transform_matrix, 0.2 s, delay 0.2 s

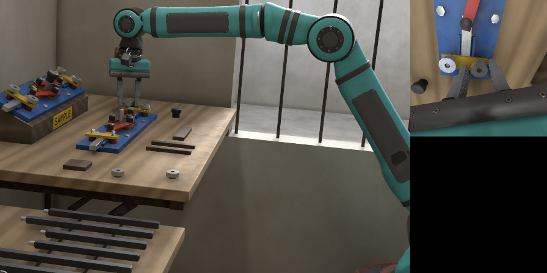R 944 38 50, 0 0 -100, 89 45 0, 35. Camera 250 1839 447, 24 -94 -24, -96 -26 7
matrix: -0.451 0.893 0.001 0.944 0.893 0.451 0.002 0.038 0.002 0.002 -1.000 0.050; gripper: 0.035

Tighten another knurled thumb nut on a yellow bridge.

matrix: -1.000 0.023 0.001 0.944 0.023 1.000 0.005 0.038 -0.001 0.005 -1.000 0.050
